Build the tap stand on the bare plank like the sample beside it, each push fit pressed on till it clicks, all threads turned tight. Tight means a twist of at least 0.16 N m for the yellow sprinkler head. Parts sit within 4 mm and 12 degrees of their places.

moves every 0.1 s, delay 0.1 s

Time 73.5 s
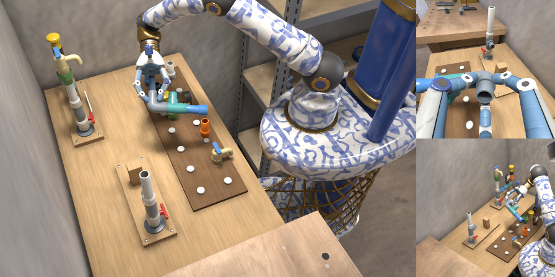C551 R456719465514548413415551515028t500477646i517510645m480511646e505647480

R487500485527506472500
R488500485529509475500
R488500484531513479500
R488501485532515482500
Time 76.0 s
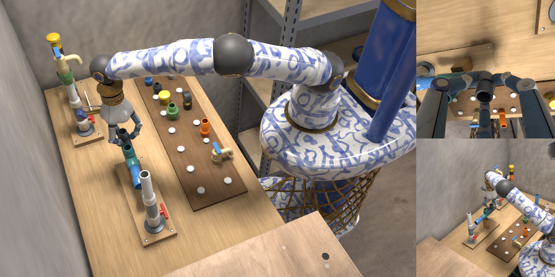C551 R437734442503600493527506596028t500477646i517510645m479510646e511647429

R502505499496500499500
hold
hold
Rt499515493i488491495m517489491
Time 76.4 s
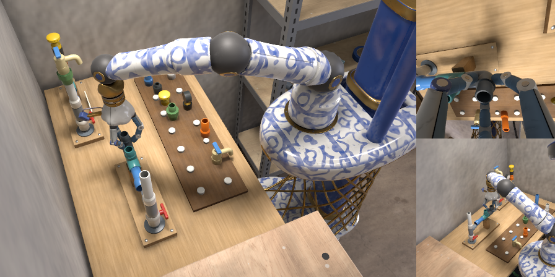C551 R437735442503599490528508596028t500477646i517510645m479510646e510647430

R500500500
R501502498499499501500
R502504496498498501500
R503502496
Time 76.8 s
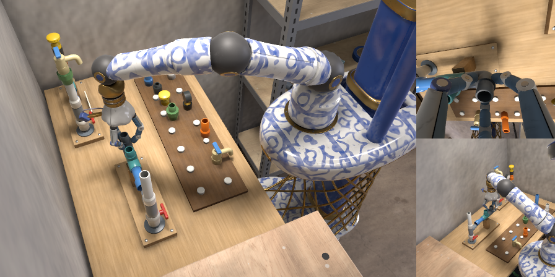C551 R437736441503599489526510596028t500477646i517509646m480510646e510647430

R502500496499499500500
R502499495
R503500493
R504500491
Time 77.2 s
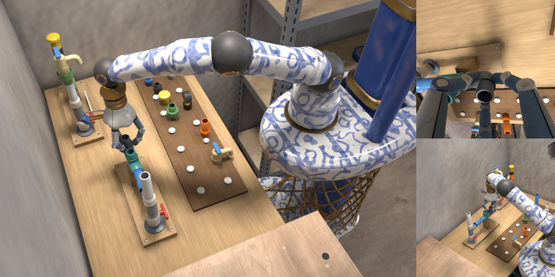C551 R438736439502599489525510596028t500477646i517510646m480511646e511646429

R505500490
R504500493t499515493i486491493
hold
hold
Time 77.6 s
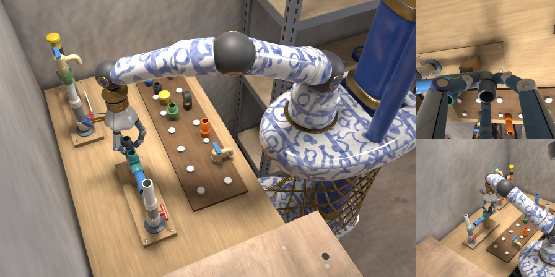C551 R439736437502599489526510596028t500479645i518511646m480512646e512646428

R500500501
R498500505501500500500t499513494i485489492
R496498508504500502500e501503495
R496496510507500504500
R498496506
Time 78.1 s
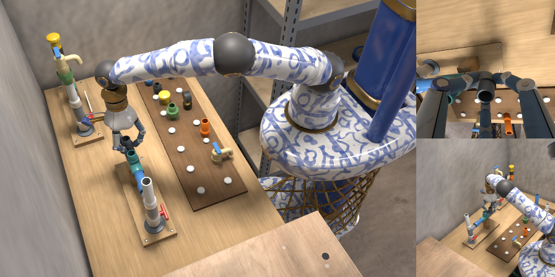C551 R438736439500600493525507596028t500478646i517510646m480511646e513646426

R499498502502500501500
R500500501501500500500
hold
hold
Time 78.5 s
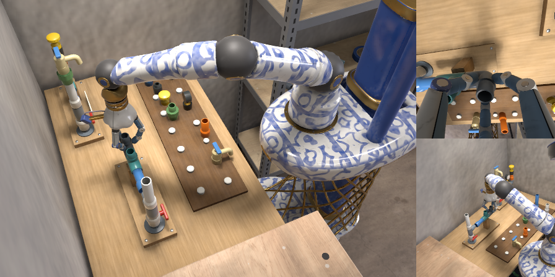C551 R437736441499600496525504597028t500478646i517510646m480511646e513646425

R500499500
R500498499
R502496496
R503495494500500501500
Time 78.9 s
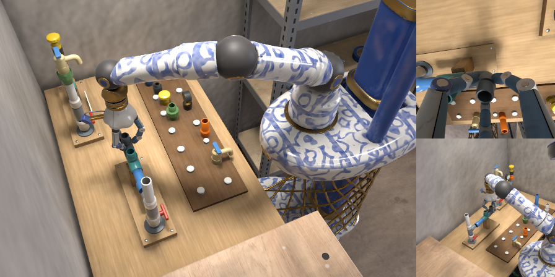C551 R438735440499600496525504597028t500478646i517510646m480511646e514646425

R503494493
R502495495500499501500
hold
R500499500500500500500
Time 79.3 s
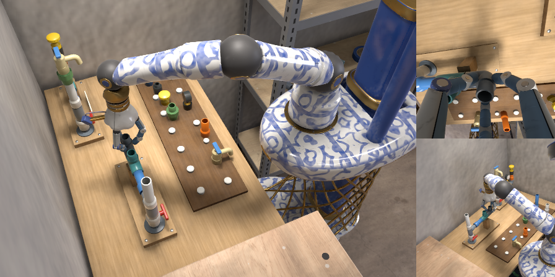C551 R438733438497600497524504597028t500478646i517510646m480511646e516644424

hold
hold
hold
R501499498
R502499497
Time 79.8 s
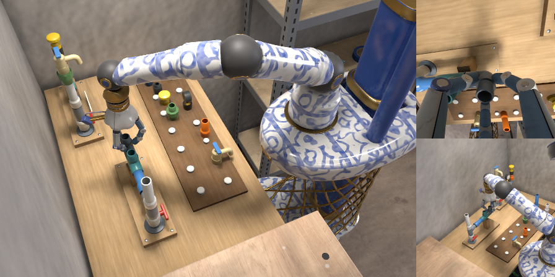C551 R438733438497600497525504597028t500478646i517510646m480511646e516644424

R503499495
R503500493
R503500491
R504500491
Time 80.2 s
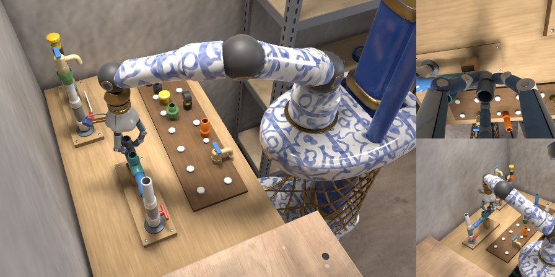C551 R440733435497600497525504597028t500478646i517510646m480511646e517644422

R503500494
hold
hold
Rt499515493i487491493
hold
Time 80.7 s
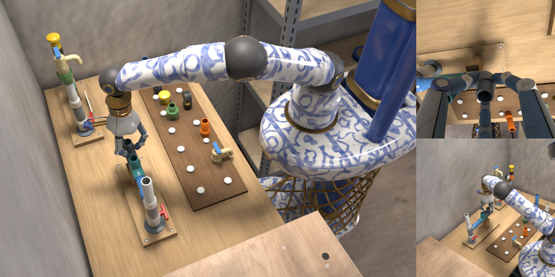C551 R440733434497600497525504597027t500478646i517510646m480511646e518644421

R500502501498500500500
R499505502497500499500
R499506503496500498500
R499505502496500498500
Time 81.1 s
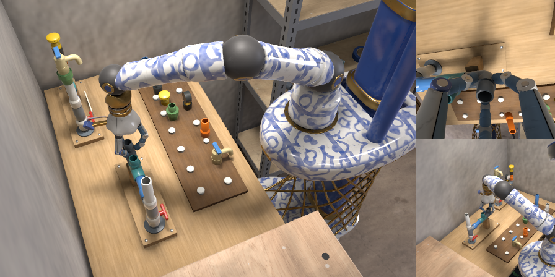C551 R440735434499600494525507597028t500478646i517510646m480511646e516644423

R500503501
R500501501499500500500
hold
hold
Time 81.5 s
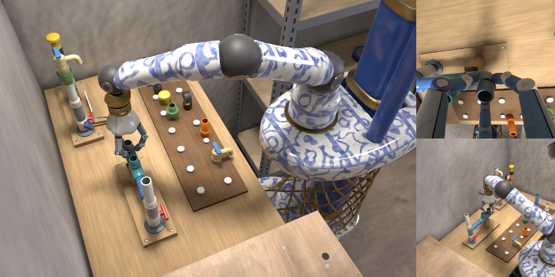C551 R440736434499600491525509596028t500478646i517510646m480511646e515645424

Rt499511495i490493495m513491494
Rt500504498i497498498m504497498
Rt500499500i501500500m499500500
Rt500499500i501501500m499501500
Rt500499500i501501500m499501500
Rt500498500i502501500m498501500
Rt500494500i506504500m495503500
Rt500493500i508504500m494504500
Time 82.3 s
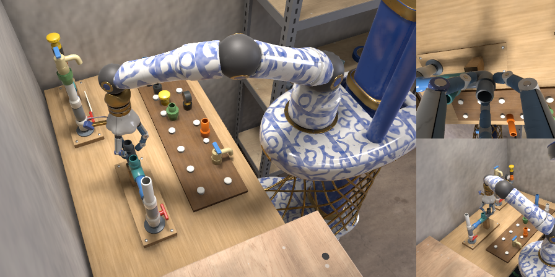C551 R440736434499600491525509596038t500472646i522513646m475513646e515645424

Rm496503500
hold
Ri502501501
Ri501501501
hold
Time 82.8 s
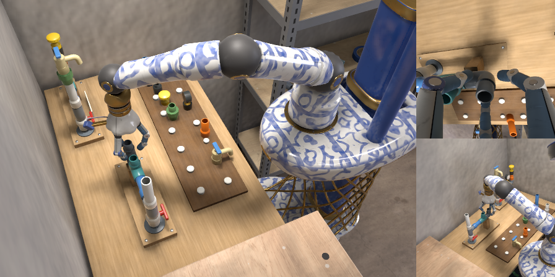C551 R440736434499600491525509596048t500468646i528516647m473516646e515645424

hold
R500486500t500494501i505503500m494504501
R500472500500499500500t500492501i507504500m493504501
R501461500499491500500t500493500
R500459499498482501500m497502500
R502470493497472502500
